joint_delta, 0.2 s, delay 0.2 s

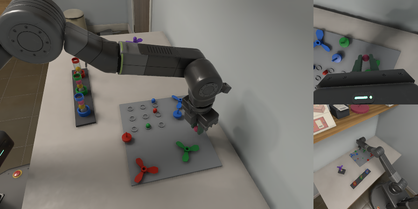R joints -16 70 31 4 70 -21, 815 157 54, 14 10 -98, 59 -81 0, 21. Torso joints 400. Base. Camera 670 -244 573, 1 69 -72, 100 4 5

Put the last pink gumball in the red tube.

R441386696493423558496 B500500500
